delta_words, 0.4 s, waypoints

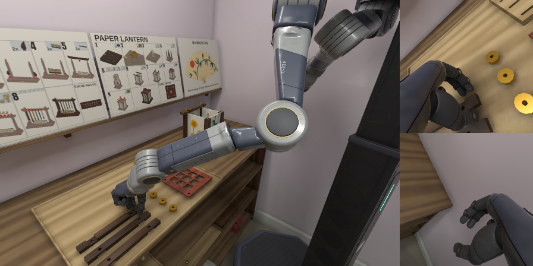R 457 280 947, 0 100 0, 3 0 100, 34, tips 15 23 125, 24 71 126, 6 71 125, -10 40 67, -21 39 60. L -190 476 470, 0 100 0, 79 0 -61, 29, tips 15 -25 125, 24 -69 125, 6 -69 126, -10 -40 66, -21 -39 59. Base. Camera 498, 1 41 91, 100 -3 0

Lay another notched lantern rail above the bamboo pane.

R right 0 open 1t500500500i500500500m500500500r500501499l500500500 L right 1 down 1 close 10t500494500i500505500m500505500r500500500l501500499 B500500500
